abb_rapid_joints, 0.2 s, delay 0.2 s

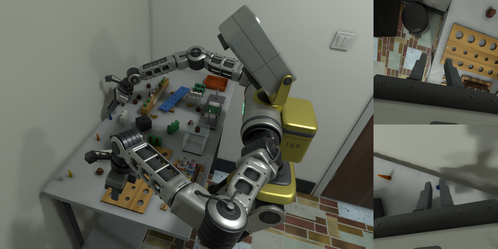R joints 96 16 -121 49 -65 37 1, 705 -128 60, 52 26 -81, 44 -90 0, 16. L joints 130 71 -121 107 -83 83 33, 438 360 171, 21 0 -98, 0 -100 0, 37. Torso joints 385. Base. Camera 179 792 833, 13 -76 -64, -97 -22 6
T_ROB_R: MoveAbsJ [96.0,16.4,-121.4,48.5,-65.2,36.6,0.5], vmax, fine, tool0;
T_ROB_R: g_MoveTo 16.1;
T_ROB_L: MoveAbsJ [129.9,71.1,-120.9,106.9,-83.0,83.5,33.2], vmax, fine, tool0;
T_ROB_L: g_MoveTo 37.3;
Set_torso [385.1];
Set_base [0.0,0.0,0.0];

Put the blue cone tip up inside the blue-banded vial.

T_ROB_R: MoveAbsJ [94.3,15.6,-121.2,46.9,-65.3,35.6,-0.1], vmax, fine, tool0;
